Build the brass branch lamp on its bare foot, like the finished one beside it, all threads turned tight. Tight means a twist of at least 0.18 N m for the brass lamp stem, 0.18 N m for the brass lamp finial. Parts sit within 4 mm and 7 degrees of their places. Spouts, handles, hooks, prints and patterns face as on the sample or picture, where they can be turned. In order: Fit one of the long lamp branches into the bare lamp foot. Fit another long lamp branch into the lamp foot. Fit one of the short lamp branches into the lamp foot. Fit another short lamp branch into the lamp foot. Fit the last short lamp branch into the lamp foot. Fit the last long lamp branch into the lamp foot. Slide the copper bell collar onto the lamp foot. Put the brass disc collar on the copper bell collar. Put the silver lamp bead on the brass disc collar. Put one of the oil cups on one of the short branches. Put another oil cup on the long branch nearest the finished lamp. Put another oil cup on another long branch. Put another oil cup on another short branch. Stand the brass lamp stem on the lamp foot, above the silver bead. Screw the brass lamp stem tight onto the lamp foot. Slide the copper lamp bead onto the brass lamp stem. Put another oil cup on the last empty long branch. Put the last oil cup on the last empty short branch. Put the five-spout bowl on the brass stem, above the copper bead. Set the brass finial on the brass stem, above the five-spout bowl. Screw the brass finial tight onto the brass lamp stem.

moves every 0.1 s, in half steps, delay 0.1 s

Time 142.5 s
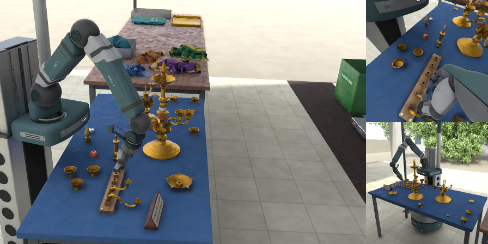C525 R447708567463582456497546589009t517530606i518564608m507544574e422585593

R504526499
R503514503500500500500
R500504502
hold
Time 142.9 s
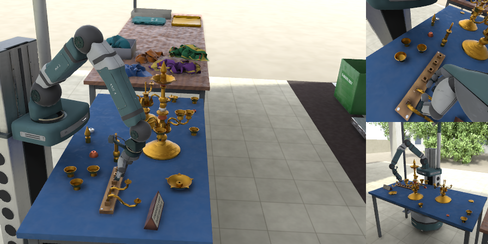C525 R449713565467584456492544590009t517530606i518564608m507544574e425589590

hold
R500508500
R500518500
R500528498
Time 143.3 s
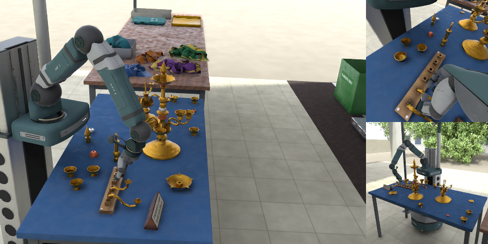C525 R448714565467584456492544590009t517530606i518564608m507544574e425589590

R500532498
R500528498
R500522498
R500516498
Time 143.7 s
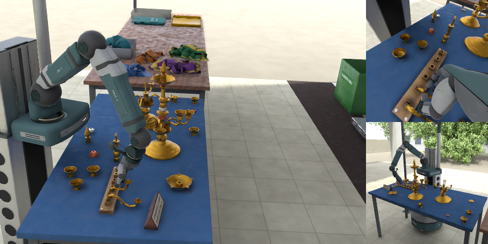C525 R448720565467584457492543590009t517530606i518564608m507544574e428593588

R500512498
hold
R500502500
Rt500505500i500495500
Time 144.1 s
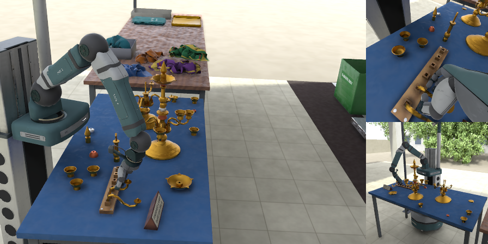C525 R448723565467584457492543590009t517530606i518564608m507544574e430595587

hold
Ri500495500
Ri501495500
Ri501495500
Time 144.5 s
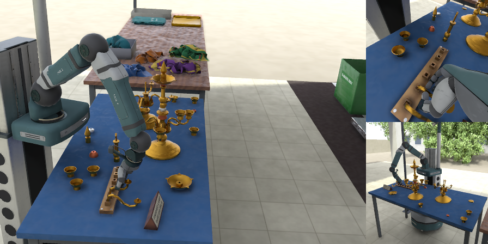C525 R448723565467584457492543590003t517534606i518560608m507544574e430595587

Rt501496500i501495500
Ri500495500
Rt501502499i500498499
Rt501510496i501493495m500500498
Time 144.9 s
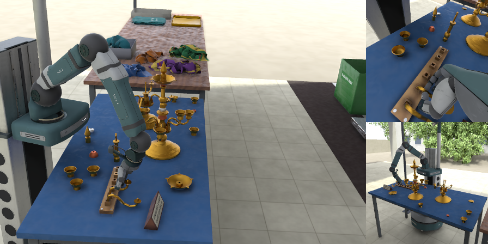C525 R448723565467584457492543590002t518532606i519554608m507544574e430595587

Rt501516493i502489492m500500497
Rt501515492i503488491m500500497
R500496500t501515492i503486490m500500497
R500490500m500500497
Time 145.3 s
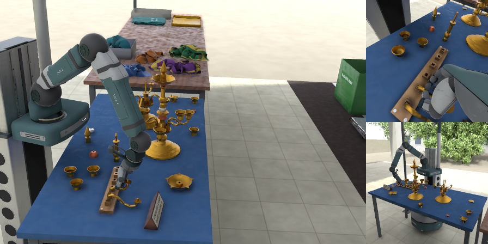C525 R448723565467584457492543590000t518536606i520554608m507544571e430595587

R502484498i503485490m500500497
R500482498m500500497
R500474500
R500466500m500500497
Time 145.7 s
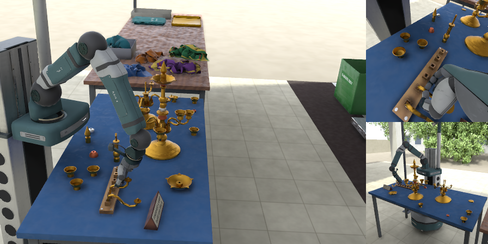C525 R448720564467584457492543590000t518536606i519554608m507544568e428593588

R500468500
R500474502m500500497
R500484502
hold
